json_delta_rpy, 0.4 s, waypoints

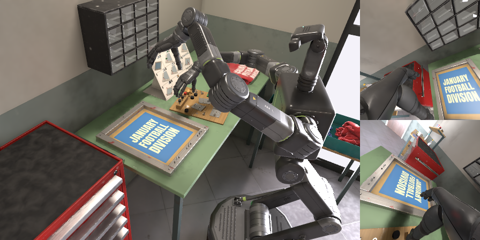R 508 -292 162, 13 5 -99, 59 80 12, 96, tips 15 -12 123, 21 106 124, 4 106 125, -13 107 122, -28 104 102. L 559 16 475, 0 0 -100, -100 0 0, 96, tips 15 12 123, 21 -106 124, 4 -106 125, -13 -107 122, -28 -104 102. Base. Camera 336 986 975, 12 -78 -61, -98 -19 5

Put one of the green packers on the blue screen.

{"right": {"position": {"x": -22.9, "y": -10.6, "z": -26.6}, "rotation": {"roll": -2.8, "pitch": 7.2, "yaw": 1.5}, "thumb": {"thumb_x": -0.1, "thumb_y": 0.1, "thumb_z": 0.0}, "index": {"index_x": 0.0, "index_y": -0.1, "index_z": 0.0}, "middle": {"middle_x": 0.0, "middle_y": -0.1, "middle_z": 0.0}, "ring": {"ring_x": 0.0, "ring_y": -0.1, "ring_z": 0.0}, "little": {"little_x": 0.0, "little_y": -0.1, "little_z": 0.0}}, "left": {"position": {"x": 0.0, "y": -0.1, "z": 0.1}, "rotation": {"roll": 0.0, "pitch": -0.1, "yaw": 0.0}}, "base": {"forward": 0.1, "left": 0.0, "turn_left": 0.0}}
